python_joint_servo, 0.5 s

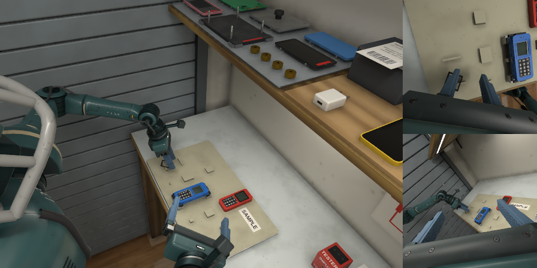R joints 21 18 -21 136 -125 65 16, 401 2 278, 46 87 -19, 78 -49 -39, 110. L joints 41 78 -53 105 -98 63 5, 445 381 59, 26 -19 -95, -33 -94 10, 42. Torso joints 440. Base. Camera 252 -339 832, 30 70 -65, 93 -37 2
right.servo_j([0.367, 0.308, -0.366, 2.382, -2.188, 1.140, 0.274])
right.gripper.move(0.110)
left.servo_j([0.723, 1.356, -0.927, 1.831, -1.703, 1.106, 0.094])
left.gripper.move(0.042)
torso.move(0.440)
base.move(0.000, 0.000, 0.000)

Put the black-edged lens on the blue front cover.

left.servo_j([0.693, 1.370, -0.929, 1.691, -1.572, 1.115, -0.199])
